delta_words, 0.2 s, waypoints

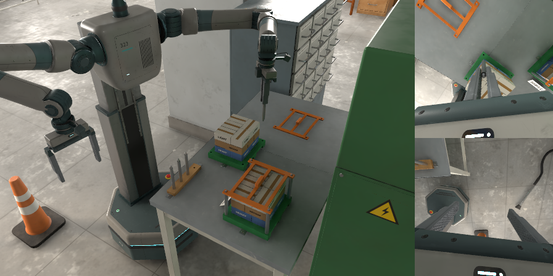R -474 787 884, 0 100 0, -71 0 -71, 128. L 215 810 1317, 0 100 0, 20 0 -98, 13. Base. Camera 1070, -3 61 79, 100 4 0

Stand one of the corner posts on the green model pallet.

R right 0 L right 4 down 54 away 2 tipaway 0 close 13
